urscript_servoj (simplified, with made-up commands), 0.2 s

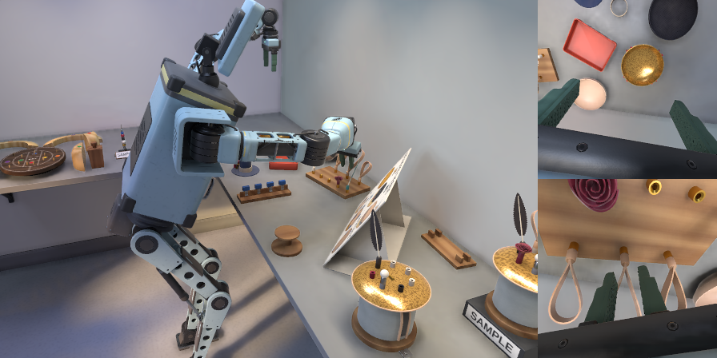R joints 107 5 -86 56 77 -65 11, 670 24 86, 29 26 -92, -65 76 1, 26. L joints 167 59 -112 83 113 -115 24, 455 437 421, 0 0 -100, 0 100 0, 110. Torso joints 412. Base. Camera -91 -1370 774, 26 86 -44, 96 -29 1
right: servoj([1.8709, 0.0820, -1.4952, 0.9703, 1.3443, -1.1375, 0.1937])
right: rq_move(194)
left: servoj([2.9189, 1.0285, -1.9628, 1.4442, 1.9707, -2.0059, 0.4168])
left: rq_move(0)
set_torso([0.412])
set_base([0.000, 0.000, 0.0000])

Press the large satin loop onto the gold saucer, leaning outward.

right: servoj([1.8534, 0.0678, -1.4947, 0.9363, 1.3395, -1.1248, 0.1925])
